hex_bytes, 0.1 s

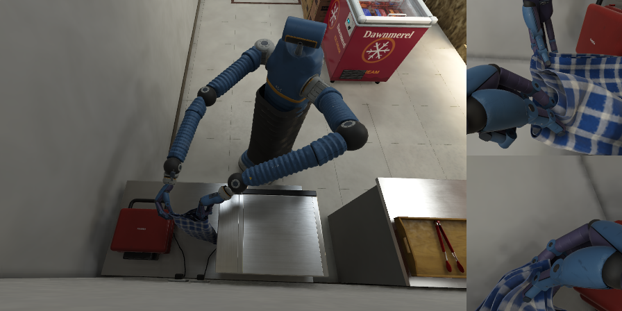R -283 1031 243, 47 28 -84, -88 10 -46, 3, tips 13 28 144, 24 45 143, 6 47 143, -11 43 138. L -123 1021 229, -21 75 -63, 97 22 -5, 0, tips 18 -38 144, 25 -51 143, 5 -42 142, -10 -35 58. Camera 2267, 0 88 48, 100 0 0

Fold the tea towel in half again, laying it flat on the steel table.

7D18198107AF8797EAFFF8008008008008008008008008008008008008257FC82E7AC8417EAFFF800800800800800800800800800800800800
